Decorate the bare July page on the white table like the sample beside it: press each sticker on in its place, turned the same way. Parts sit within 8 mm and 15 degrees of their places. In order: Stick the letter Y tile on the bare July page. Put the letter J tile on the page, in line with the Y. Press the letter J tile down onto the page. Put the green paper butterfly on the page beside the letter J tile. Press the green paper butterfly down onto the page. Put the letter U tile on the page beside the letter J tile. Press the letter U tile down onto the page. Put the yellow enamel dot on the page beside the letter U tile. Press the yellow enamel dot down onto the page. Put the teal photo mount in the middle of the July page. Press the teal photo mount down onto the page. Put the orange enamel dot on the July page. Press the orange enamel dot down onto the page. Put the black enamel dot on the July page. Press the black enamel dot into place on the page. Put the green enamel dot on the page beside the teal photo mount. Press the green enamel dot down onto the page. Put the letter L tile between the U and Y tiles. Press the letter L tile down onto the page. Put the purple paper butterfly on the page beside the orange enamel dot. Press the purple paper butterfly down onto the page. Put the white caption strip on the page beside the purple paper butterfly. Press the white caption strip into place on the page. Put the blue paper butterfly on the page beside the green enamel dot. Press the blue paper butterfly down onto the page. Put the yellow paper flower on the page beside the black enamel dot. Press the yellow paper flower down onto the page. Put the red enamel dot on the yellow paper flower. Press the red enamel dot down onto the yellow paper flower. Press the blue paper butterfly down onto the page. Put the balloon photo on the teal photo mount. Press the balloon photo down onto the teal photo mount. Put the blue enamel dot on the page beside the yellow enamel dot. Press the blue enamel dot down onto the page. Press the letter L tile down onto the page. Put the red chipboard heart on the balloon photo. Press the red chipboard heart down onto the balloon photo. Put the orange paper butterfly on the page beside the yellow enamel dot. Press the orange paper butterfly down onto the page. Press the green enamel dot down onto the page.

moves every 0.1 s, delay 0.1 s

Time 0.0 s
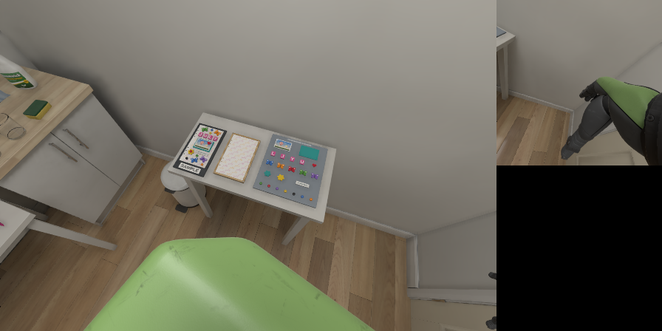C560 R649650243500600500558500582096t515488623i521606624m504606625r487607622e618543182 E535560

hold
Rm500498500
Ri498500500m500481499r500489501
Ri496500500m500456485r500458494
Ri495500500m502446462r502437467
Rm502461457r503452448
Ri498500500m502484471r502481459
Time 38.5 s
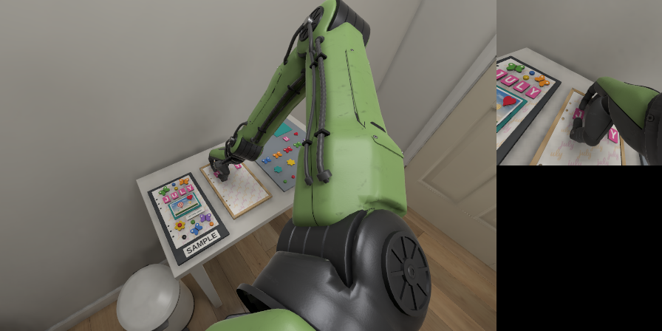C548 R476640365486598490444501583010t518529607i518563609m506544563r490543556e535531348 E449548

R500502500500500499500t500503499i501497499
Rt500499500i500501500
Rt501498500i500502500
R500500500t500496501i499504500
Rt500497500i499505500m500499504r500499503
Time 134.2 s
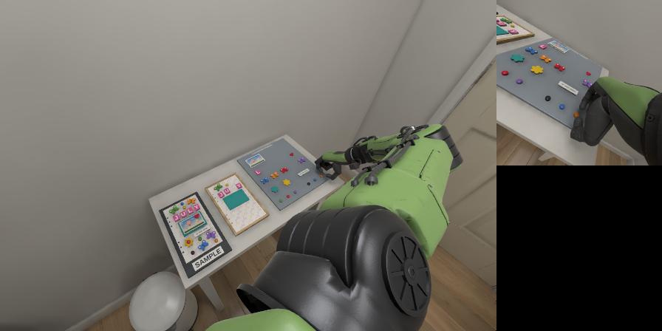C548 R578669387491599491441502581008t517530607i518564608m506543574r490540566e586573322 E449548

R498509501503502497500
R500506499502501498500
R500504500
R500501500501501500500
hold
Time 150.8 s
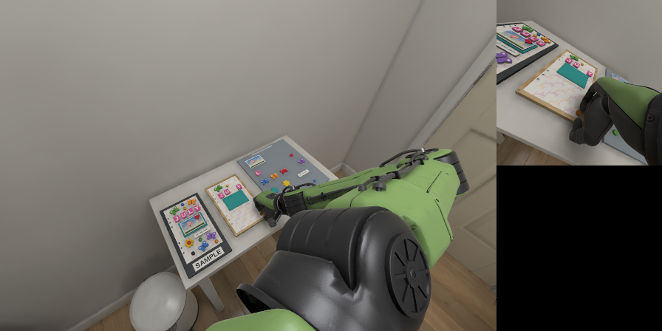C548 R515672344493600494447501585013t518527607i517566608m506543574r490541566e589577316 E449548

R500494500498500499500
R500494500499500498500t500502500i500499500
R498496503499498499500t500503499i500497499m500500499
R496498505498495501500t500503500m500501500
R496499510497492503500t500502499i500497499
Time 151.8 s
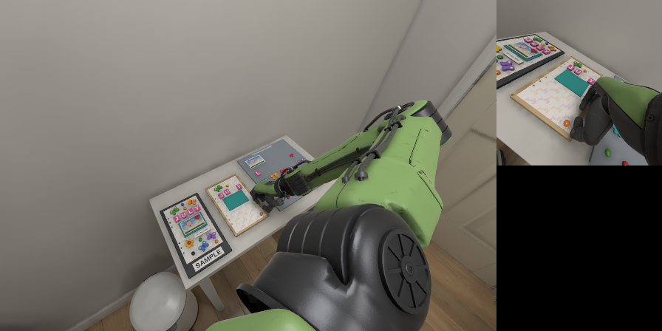C548 R514669352490598481430507571008t518531606i518563607m506543574r490541566e579563331 E449548

R529500520492492503500
R537500519493494503500i500500499
R541499518495496502500
R545498517497498502500
R546497517499499502500
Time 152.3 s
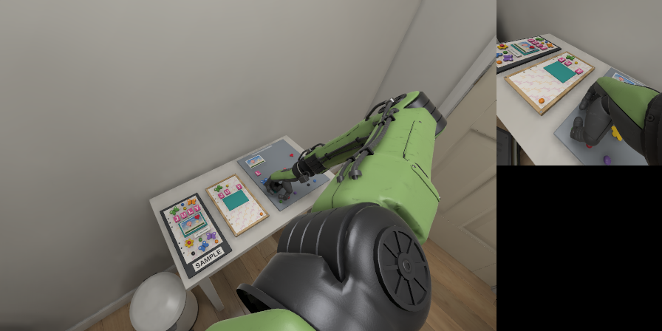C548 R533669363488593466420511560008t518530607i518564608m506543575r490541566e578562332 E449548

R545497516502500501500
R545497516504500500500
R544497516506500500500
R537498515508500500500
R529501513509501499500
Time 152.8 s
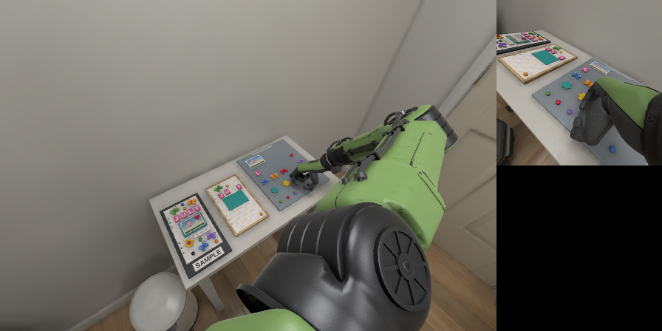C548 R557667373486595473420506560008t518530607i518564608m506543575r490541566e583567326 E449548

R519503510508501498500
R510503506505501498500
R503502503503500499500
hold
R500500500500500500500
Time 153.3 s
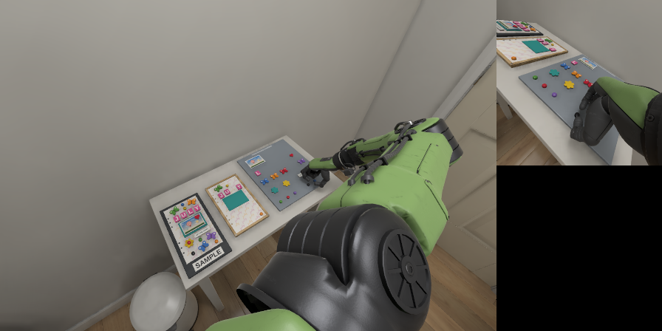C548 R565668377488598483421501561008t518530607i518564608m506543575r490541566e585569324 E449548

hold
R499501500
R496507502503502498500
R493512503505504496500
R494511502505504496500
R497507501504502498500
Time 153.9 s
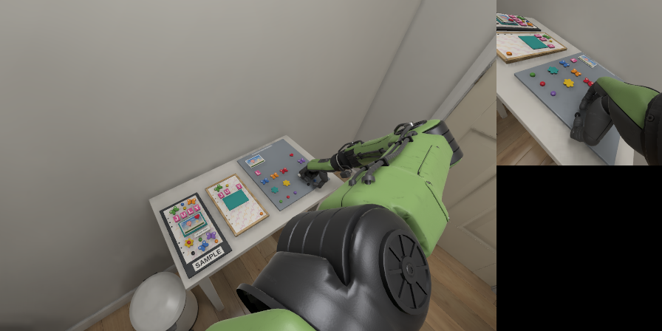C548 R563671378491599487423501564008t518530607i518564608m506543575r490541566e585570323 E449548

R499505500503501499500
R500504500502501499500
hold
hold
Rt500504500i500496500
Rt500505500i500495500
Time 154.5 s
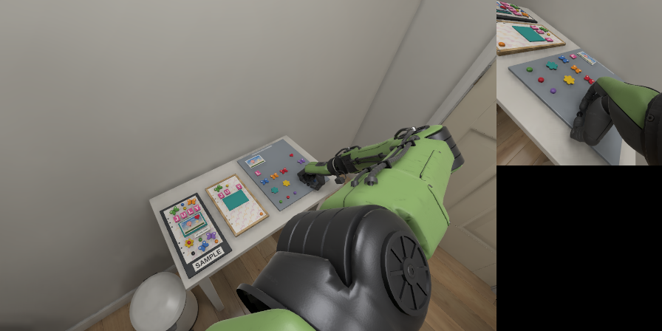C548 R563674378492599491424500565008t518531606i518564608m506543575r490541566e586572322 E449548

hold
Ri501495500
Rt500497500i501495500
Ri500499500
Rt500501499i500498499m500500499
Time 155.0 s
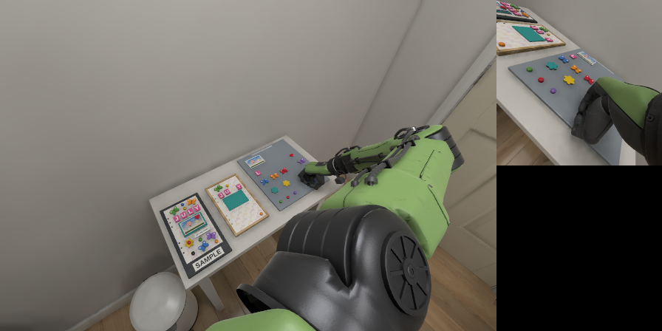C548 R563674378492599491424500565002t518533607i519557608m506543575r490541566e586572322 E449548

Rt500504498i500497498m500500497r500500497
R501500499m500500497
Rt500503499i501496498m500500497r500500497
Rt500504499i501495498m500500497r500500497
R500498499499500500500i501494497m500500497
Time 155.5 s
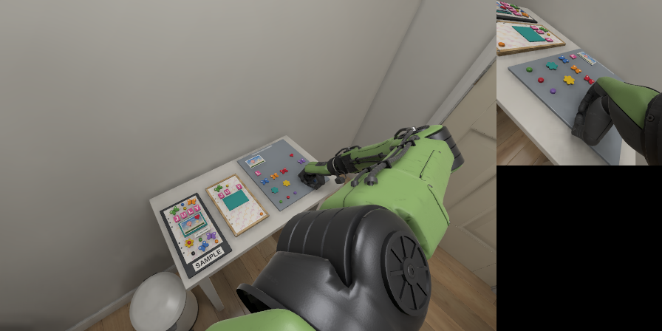C548 R563674378492599491424500565001t518535606i519557608m506543571r490541562e586572322 E449548

R500496499498499501500t500505498i501493497m500500497r500500497
R500491500497497502500m500500497r500500497
R500487501495497503500t501504498i501496498m500500497
R500490501496498502500t501503498i501497498m500501498r499501499
R500496500499499501500t500503498
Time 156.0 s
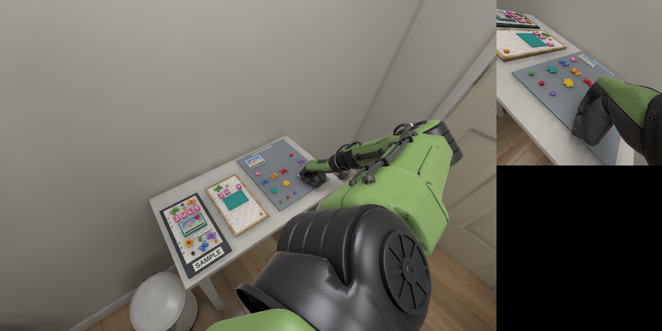C548 R563670378490599486422501563001t518534607i519556608m506543566r490541558e585570324 E449548

hold
Rm500500501r500500501
R499499499
R494497497498498501500
R488494494496496503500
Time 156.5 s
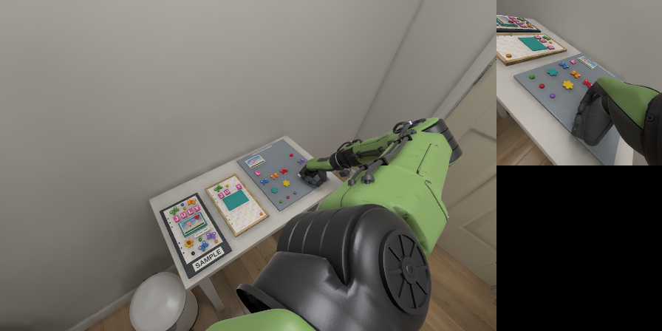C548 R562669378489598485422501562001t518534606i519556608m506544566r490542559e584569324 E449548

R478493490494494504500
R468492485492492504500
R459494481492491503500
R454495479493491502500
R453497478495492501500
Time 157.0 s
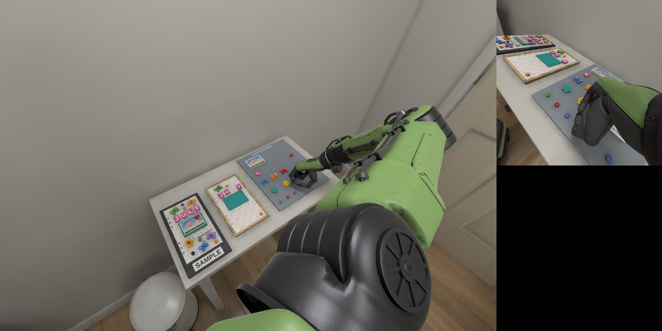C548 R546666370486595471414503551001t518534606i519556608m506544566r490542559e580564330 E449548

R453498477497493500500
R453499476499494500500
R453498475501495499500
R453497474503496499500
R454495473505498498500t500504498i500496498
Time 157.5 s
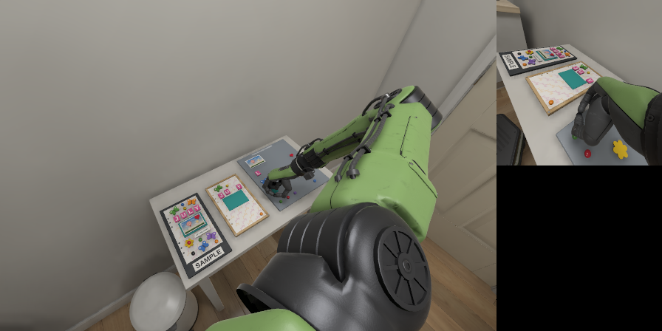C548 R521665357491594467409505540001t518534606i519556608m506544566r490542559e573558336 E449548

R457493472507499498500
R460490471509500498500m500500499r500501499
R466487472510502497500
R473485474511503497500t501503499i501497499
R481484478511504497500t501504498i501496498
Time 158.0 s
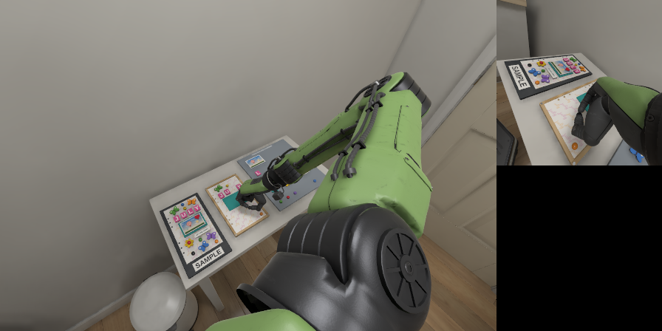C548 R501661343496598480409504541001t518534606i518556608m506544565r490542558e569555339 E449548

R488485482510504497500t501505498
R494488487507504498500i500495497m500500499r500500499
R498492492505503499500t501506497i501494497m500501498r500500498
R499496496503502499500t500506497i501495497
R500498499t500503498i501497498
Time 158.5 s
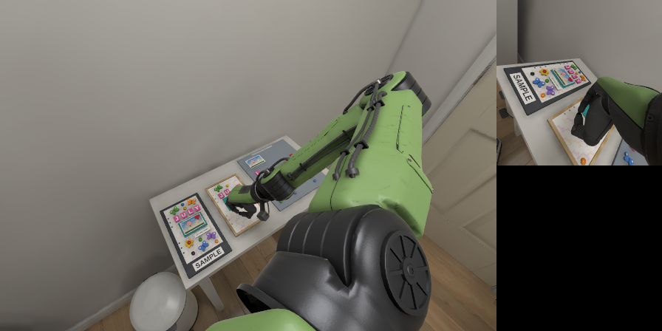C548 R495654335500600496412501547001t518534606i519556608m506545564r490542557e570555338 E449548

Rm500499501r500500501
Rm500499502r500500502
hold
hold
R500503500
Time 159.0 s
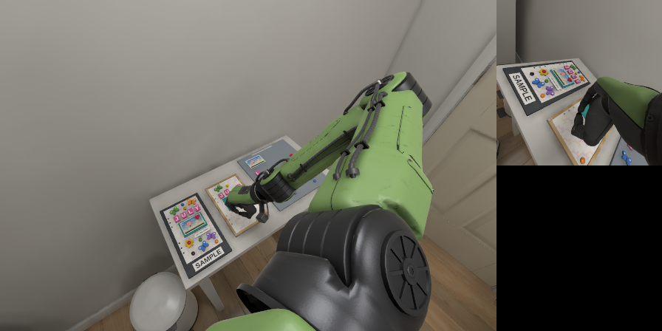C548 R495653335500600497412502548001t518534606i519556608m506544565r490542558e570555338 E449548

R500509500e500509500
R499517500e500517500
R499523500e501523499
R499526500e503525498
R499526499e503525498
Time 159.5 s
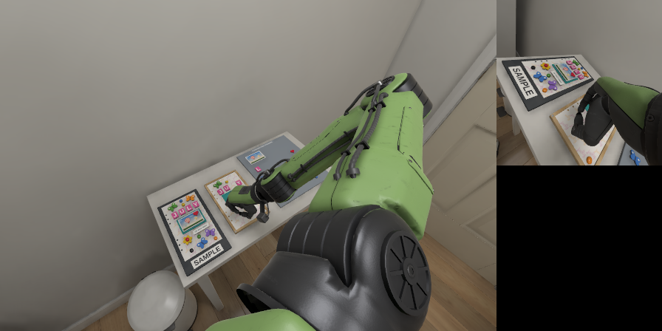C548 R495654335500600496412501548001t518534606i519556608m506544565r490542558e570554338 E449548

R498523499e500522500
R498517500e496516503
R498508500
hold
hold
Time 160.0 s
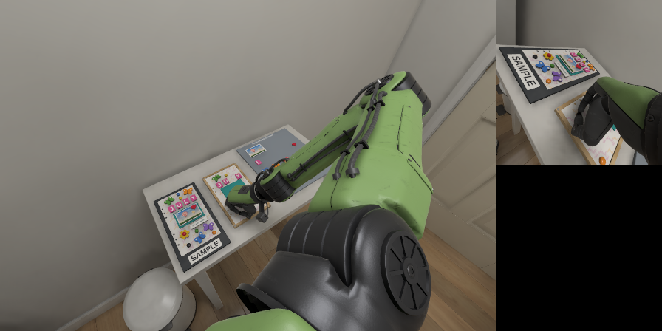C548 R495653335500600497412502548001t518534606i519556608m506544565r490542558e570555338 E449548

hold
hold
R500504500498498502500
R500507500495497503500
R500506500495498503500
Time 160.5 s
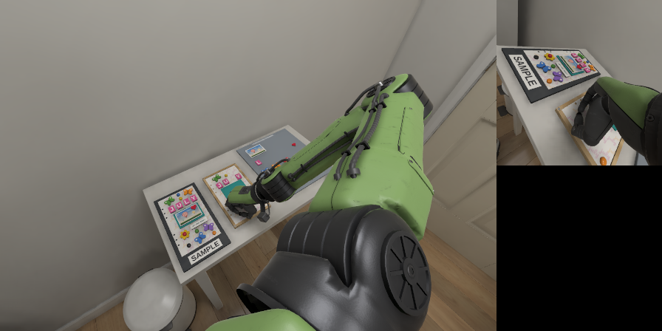C548 R495655335498600493411501546001t518534606i519556608m506544565r490542558e571556338 E449548

R500503500497498503500t500502499i500498499m500500501r500499501
Rt500501500i500499500r500500501
R500500500t500499500i500501500m500500499r500501500
Rt500497501i500502500m500500499r500501499
Rt500496500i500505500m500499500
